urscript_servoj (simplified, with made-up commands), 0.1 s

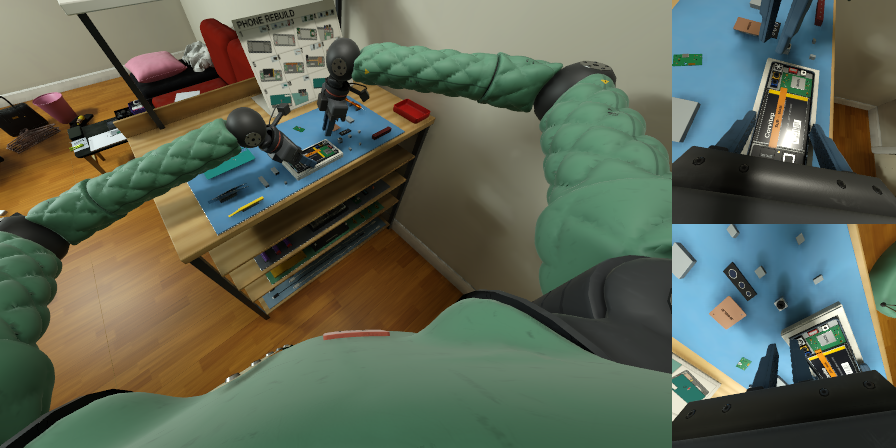R joints 84 46 -86 107 -95 76 -34, 784 -149 64, 13 21 -97, -99 -7 -14, 17. L joints 63 37 -71 118 63 -59 12, 702 -58 39, 28 -61 -74, -91 -42 0, 75. Torso joints 580. Base. Camera 130 -18 507, 54 -13 -83, -24 -97 0
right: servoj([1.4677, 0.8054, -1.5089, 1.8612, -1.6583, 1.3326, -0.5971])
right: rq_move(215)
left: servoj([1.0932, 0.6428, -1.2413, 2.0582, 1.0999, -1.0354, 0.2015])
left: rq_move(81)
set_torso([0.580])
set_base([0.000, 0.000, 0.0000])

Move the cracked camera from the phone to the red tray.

right: servoj([1.5289, 0.7461, -1.5639, 1.8381, -1.6135, 1.4675, -0.7793])
left: servoj([1.0957, 0.6393, -1.2451, 2.0555, 1.0991, -1.0425, 0.2025])
left: rq_move(94)
set_torso([0.575])
set_base([0.000, 0.000, 0.0002])
